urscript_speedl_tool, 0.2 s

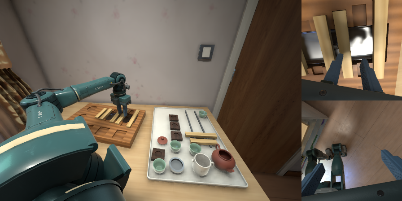R 456 153 -154, 0 100 0, 65 0 -76, 110. L -166 387 554, 0 100 1, 85 0 -53, 34. Base. Head 50 29. Camera 1268, 0 48 88, 100 0 0

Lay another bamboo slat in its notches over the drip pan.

speedl(in_tool([0.000, 0.000, 0.000, 0.00, 0.00, 0.00]), a=5) # right
rq_move(0) # right
speedl(in_tool([0.055, 0.240, -0.004, -0.01, -0.02, 0.60]), a=5) # left
rq_move(176) # left
set_base([0.000, 0.000, 0.00])
set_head([0.00, 0.00])
